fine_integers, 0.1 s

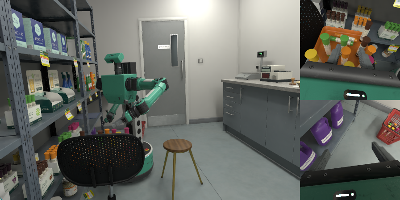R -67 -345 533, -43 -70 -56, -90 32 29, 110. L 692 535 823, 57 -68 -47, -77 -64 0, 46. Base. Camera 1530 1391 1170, -81 -56 -17, -56 83 -5
-6734,-34524,53289,13965,-16945,3755,11000,69181,53501,82347,21496,-9991,12945,4601,0,0,0

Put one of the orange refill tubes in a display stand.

-6777,-34523,53294,13964,-16958,3768,11000,70320,53316,80706,21536,-10037,12890,4601,17,1,0
